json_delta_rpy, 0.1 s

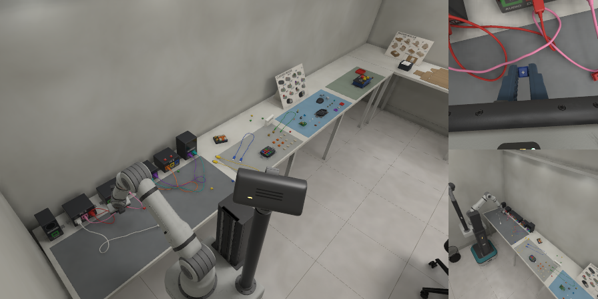R 93 -636 74, -5 -42 -91, -99 12 0, 15. Base. Camera 410 422 1419, -55 -51 -66, -71 70 6

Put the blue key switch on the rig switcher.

{"arm": {"position": {"x": -0.1, "y": -10.0, "z": 4.9}, "rotation": {"roll": 0.1, "pitch": 0.0, "yaw": 0.2}, "grip": 0.08}}
